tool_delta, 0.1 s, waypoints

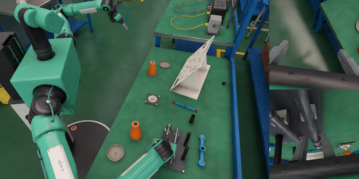R 139 866 466, 21 77 61, -95 0 33, 29. L -111 629 1319, 41 86 31, 58 2 -81, 110. Base. Camera 921, -2 71 70, 100 2 0

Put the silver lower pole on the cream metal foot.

R500500516498500498500 L500499501 B500500500
